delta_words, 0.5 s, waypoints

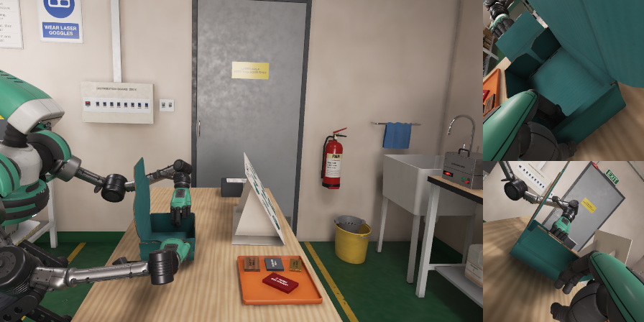R -180 489 914, 0 83 56, -1 -56 83, 19, tips 15 30 124, 24 64 126, 6 64 125, -10 40 66, -21 39 59. L -229 511 1278, 1 100 6, -5 -6 100, 5, tips 15 -31 124, 24 -52 124, 6 -50 124, -10 -43 53, -22 -42 50. Base. Camera 546, 1 20 98, 100 -3 0

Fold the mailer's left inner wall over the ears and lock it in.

R left 7 up 51 away 78 tipnear 1 ccw 8 open 12t500495500i500506500m500506500r500500500l500500500 L down 17 away 1 tipleft 1 close 5t501486496i498504499m500503499r500500503l501500500 B500500500
